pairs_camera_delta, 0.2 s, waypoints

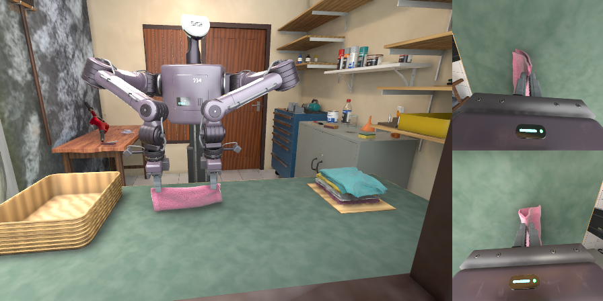R -246 136 839, -2 91 41, -14 -41 90, 5. L -49 130 865, -2 91 40, 14 40 -90, 6. Base. Camera 453, 0 -96 -27

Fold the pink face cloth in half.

R: position x=+2 y=+13 z=-8 rotation rx=+1.8 ry=-0.1 rz=+0.5 grip=+2 | L: position x=+2 y=+14 z=-8 rotation rx=+2.2 ry=+0.0 rz=+0.1 grip=+1 | base forward=+0 left=+0 turn_left=+0.0
